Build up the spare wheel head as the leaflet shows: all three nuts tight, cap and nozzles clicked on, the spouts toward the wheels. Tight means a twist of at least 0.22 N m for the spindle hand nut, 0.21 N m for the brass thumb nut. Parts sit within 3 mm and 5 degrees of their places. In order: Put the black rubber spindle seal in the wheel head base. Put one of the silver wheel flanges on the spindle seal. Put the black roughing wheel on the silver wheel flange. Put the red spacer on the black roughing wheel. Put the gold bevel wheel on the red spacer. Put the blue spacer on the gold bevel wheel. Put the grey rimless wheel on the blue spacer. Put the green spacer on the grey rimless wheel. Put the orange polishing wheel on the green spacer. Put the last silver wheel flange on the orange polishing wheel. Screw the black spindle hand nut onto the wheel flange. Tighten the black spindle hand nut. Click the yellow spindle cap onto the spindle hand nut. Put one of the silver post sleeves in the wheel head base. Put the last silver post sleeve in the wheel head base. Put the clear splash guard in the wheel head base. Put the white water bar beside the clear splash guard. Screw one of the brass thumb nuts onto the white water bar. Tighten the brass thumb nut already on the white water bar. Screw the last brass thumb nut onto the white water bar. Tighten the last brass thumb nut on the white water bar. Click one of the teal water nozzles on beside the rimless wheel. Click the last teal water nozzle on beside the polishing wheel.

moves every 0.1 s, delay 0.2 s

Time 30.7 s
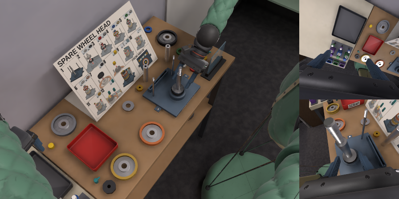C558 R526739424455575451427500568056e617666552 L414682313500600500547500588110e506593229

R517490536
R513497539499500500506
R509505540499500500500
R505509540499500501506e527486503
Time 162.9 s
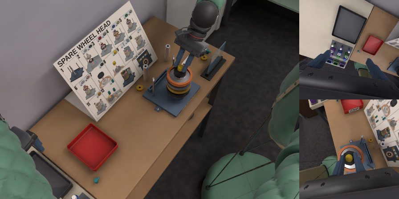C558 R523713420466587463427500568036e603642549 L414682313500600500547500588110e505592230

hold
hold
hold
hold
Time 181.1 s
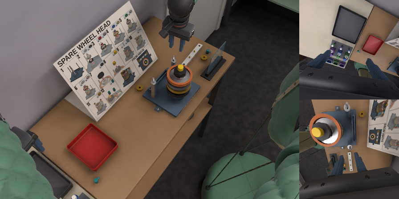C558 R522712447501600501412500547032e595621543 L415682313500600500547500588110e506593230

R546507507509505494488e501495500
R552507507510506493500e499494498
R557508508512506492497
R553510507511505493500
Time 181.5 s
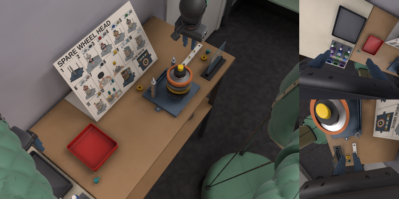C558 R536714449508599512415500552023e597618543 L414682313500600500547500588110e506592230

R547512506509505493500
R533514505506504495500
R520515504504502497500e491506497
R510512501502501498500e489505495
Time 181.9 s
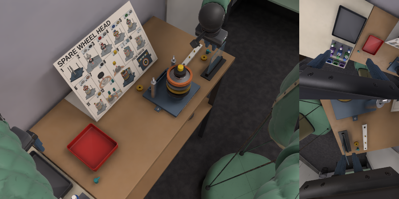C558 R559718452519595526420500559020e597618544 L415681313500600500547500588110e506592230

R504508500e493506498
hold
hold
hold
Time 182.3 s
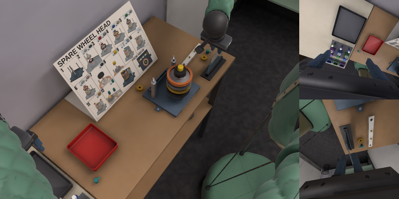C558 R563724453523593529421500561020e595621543 L414682313500600500547500588110e505592230

R502504500
R501510500501499500500
R500515501
R500518500
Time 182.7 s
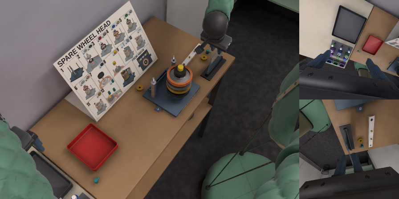C558 R564725453523593529421500561020e595621543 L415681313500600500547500588110e506592230

R501516500
R502511500500500500480
R502505501
hold
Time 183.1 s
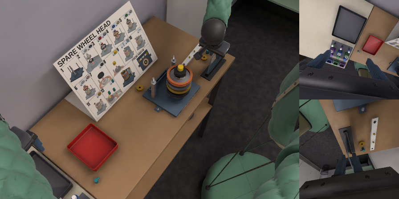C558 R563732453523593530420500561020e592627542 L414682313500600500547500588110e505592230

hold
hold
R501499500
hold
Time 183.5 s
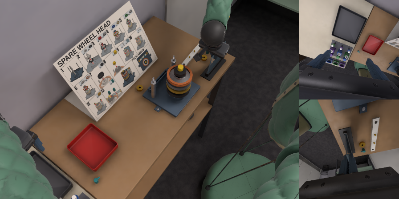C558 R563734453523593530420500561003e591628542 L414682313500600500547500588110e506592230

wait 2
R502494500
R502488500
R500477500e503483500
R498465499e505476499
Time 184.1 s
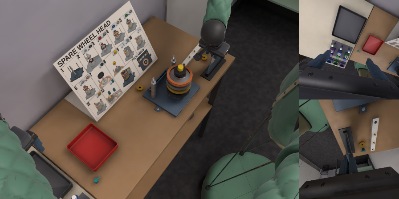C558 R563732453523593530420500560003e592627543 L414682313500600500547500588110e506592230

R496454498e507471498
R494448498e509468498
R491442497e509465496
R488443496e506467494
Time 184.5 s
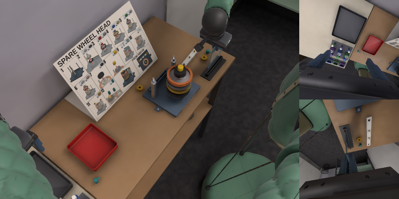C558 R562716453523593530420500560003e595618542 L414682313500600500547500588110e506592230

R483449495e499471490
R476455492500500500500e491475487
R468466490e481483484
R461474487e472488481
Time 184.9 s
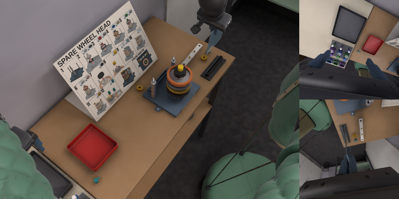C558 R555693450523593530420500560003e598602540 L415681313500600500547500588110e505592230

R455486485e464494478
R448493483e457499473
R445497481e454503471
R444499481e455506470
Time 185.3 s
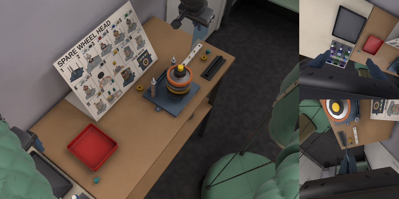C558 R536684444523593530420500561003e589596532 L414682313500600500547500588110e505592230

R449504483e458509471
R455511485500499501500
R463520488
R472529491
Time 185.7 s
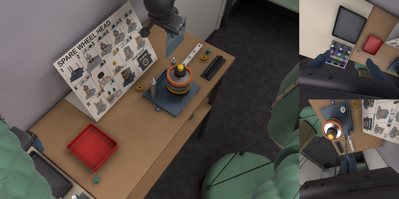C558 R512685436524592530420501561003e571597520 L414682313500600500547500588110e505592230

R482539494
R490547497e477531489
R497548499e482530492
R500544500e485529494
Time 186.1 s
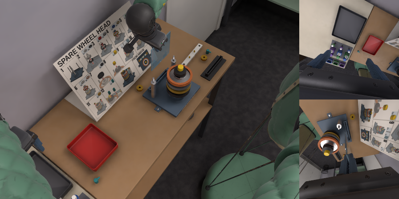C558 R501700431523592530420500560003e559605513 L414682313500600500547500588110e506592230

R502535500e488525495
R502524501
R502514500
R502506500
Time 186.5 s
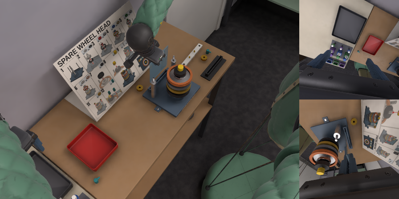C558 R500718431523593530420500560003e554615511 L414682313500600500547500588110e506592229

hold
hold
hold
R501500500
R501503500
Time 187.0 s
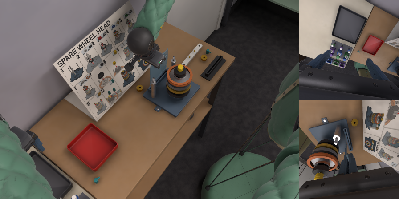C558 R500721431522593530420500560003e553618511 L414682313500600500547500588110e506592229

R501508500
R501511500
R501511500
R501510500
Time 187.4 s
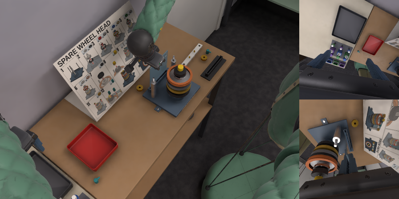C558 R500724431523593530420500560003e553620510 L414682313500600500547500588110e506592230

R502509500
R502509500
R501507500
R501506501
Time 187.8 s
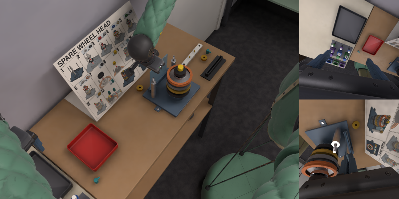C558 R500729431522593530420500560003e552623510 L414682313500600500547500588110e506592230

R502503501
R502501500500500500514
R501500500500500500511
hold
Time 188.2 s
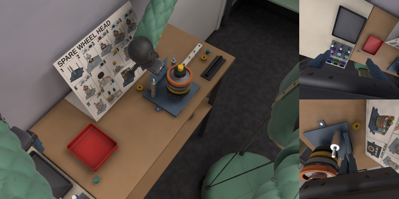C558 R500731431523593530420500560003e551625510 L414682313500600500547500588110e506592230

hold
hold
hold
hold
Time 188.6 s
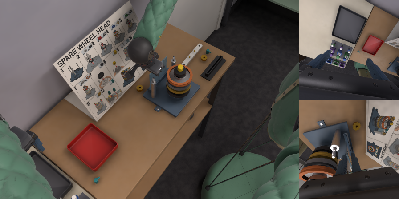C558 R500732431523593530420500560014e551625510 L414682313500600500547500588110e506592230

hold
R500491498
R498483495
R495470491e495486491
R493461489e496481491
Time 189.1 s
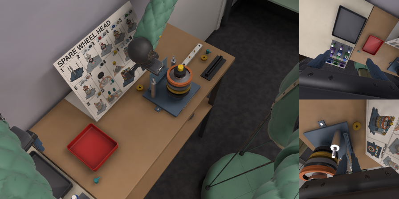C558 R499731431523593530420500560014e551625509 L414682313500600500547500588110e506592230

R496461493499500501500e499483494
R503468501498500501503
R518484517497500502500
R530500533496500504506
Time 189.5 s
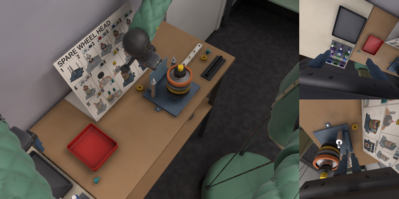C558 R497716427522593530420500560014e551616507 L414682313500600500547500588110e506592229

R539510542495500504500
R542513546494500504500e548511544
R542514545494499504500e552511542
R542515545494499504505e557514541
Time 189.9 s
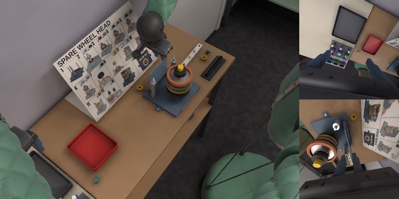C558 R507715439518595524420500560020e566615523 L414682313500600500547500588110e506592230

R542518544495500504500
R541520543495500504503
R540524543494499504500
R539526542494499504503e564520526
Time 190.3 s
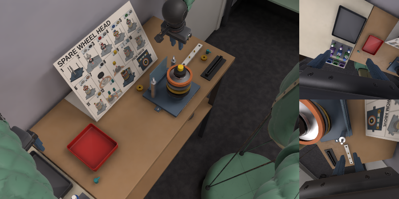C558 R525722458511598516419500559025e592620542 L415681313500600500547500588110e506592229

R539529541495500504500
R537531540495500504500
R533531535495500504500
R528529529496500503503
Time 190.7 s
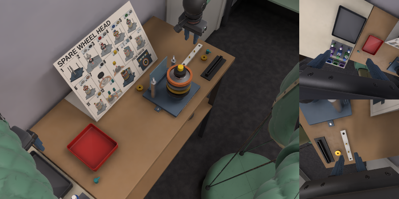C558 R541734477505600507419500559031e623629554 L415681313500600500547500588110e505592230

R520526521497499502500
R512522512498499501500e517521502
R506516506499500501500e508519501
R502509502
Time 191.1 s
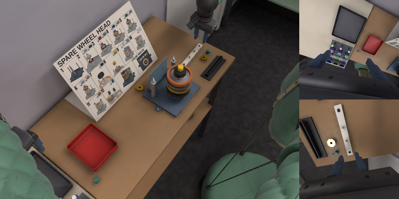C558 R553747490501600501418500558034e645639558 L415681313500600500547500588110e505592230

R501503500
hold
R502499500
hold
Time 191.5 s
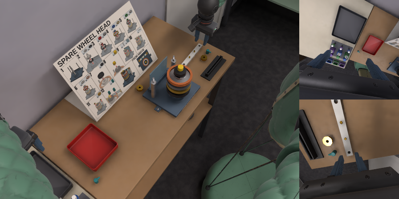C558 R554752491500600500418500558034e648644558 L414682313500600500547500588110e505592230

hold
R501503501
R501507501
R501513501
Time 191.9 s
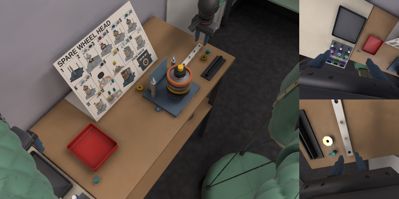C558 R555752491500600500419500558034e648644558 L415681313500600500547500588110e505592230

R501516500
R501513500
R502508500500500500466
R502504501
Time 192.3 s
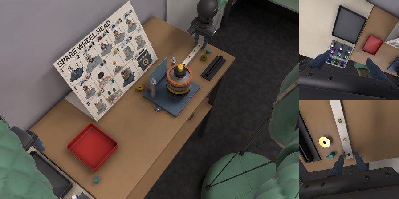C558 R554757492500600500418500558034e646646558 L414682313500600500547500588110e505592230

hold
hold
hold
hold
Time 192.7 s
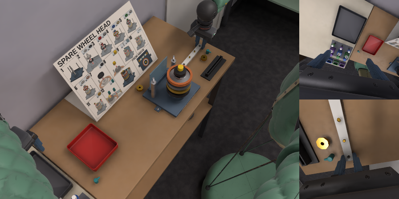C558 R554759491500600500418500558021e646647558 L415681313500600500547500588110e505592230

R501496501
R501491500
R500479499e498491500
R500468498e500486501
R499456496e502483500 Le494497508
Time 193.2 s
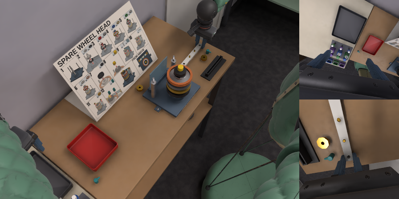C558 R554758492500600500418500558021e646647558 L414682313500600500547500588110e505592230

R497448494e502480500
R495444492e498479499
R492442490500501500500
R489449485
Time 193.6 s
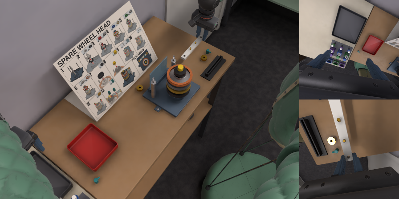C558 R553741490500600500418500558021e649639558 L415682313500600500547500588110e505592230

R485456480
R480467474e459482494
R476478468500501500500e450483493
R471489462e439489489
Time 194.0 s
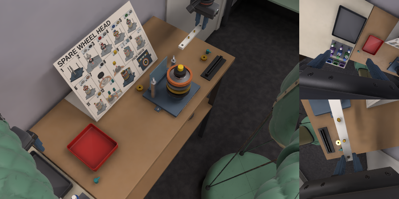C558 R548718483500600500419500559021e645631558 L415681313500600500547500588110e505592230

R468497458e435494487
R468503458e434498483
R469505459e437501481
R472507463499501501500e445503481
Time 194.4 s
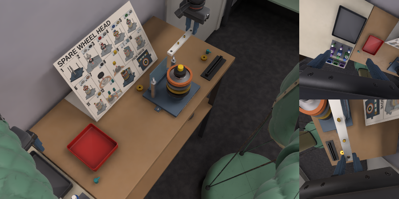C558 R535713467500600501420500559021e621625553 L414682313500600500547500588110e505592230

R478509470
R486509479
R492508487
R497507495
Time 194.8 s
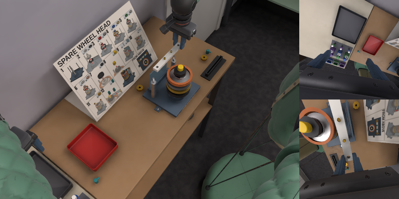C558 R523717451500600500420500560021e598625545 L414682313500600500547500588110e506592230

R500504499500500500500
R501501501
hold
hold
